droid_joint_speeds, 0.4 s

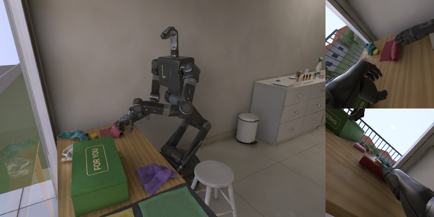R joints 1 12 -43 97 -52 -54 74, 433 -82 698, 46 -6 -88, 88 -11 47, 28, tips 56 104 75, 26 139 102, 4 153 102, -18 145 97, -40 124 83. L joints 41 29 -34 84 62 -71 -31, 533 155 824, 0 0 -100, -54 84 0, 40, tips 15 -19 124, 21 -74 125, 4 -75 125, -12 -75 122, -27 -77 110. Torso joints 298. Base. Camera 1001 1274 1419, -53 -77 -35, -82 57 -1

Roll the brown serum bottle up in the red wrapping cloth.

[0.13, -0.06, 0.04, -0.22, 0.03, 0.10, 0.02, 0.71, 0.000, 0.000, 0.000, 0.000, 0.000, 0.000, 0.000, 0.000, 0.000, 0.000, 0.000, 0.000, 0.000, 0.000, 0.000, 0.00, 0.00, 0.00, 0.00, 0.00, 0.00, 0.00, 0.59, 0.000, 0.000, 0.000, 0.000, 0.000, 0.000, 0.000, 0.000, 0.000, 0.000, 0.000, 0.000, 0.000, 0.000, 0.000, 0.000, 0.000, 0.000, 0.000]
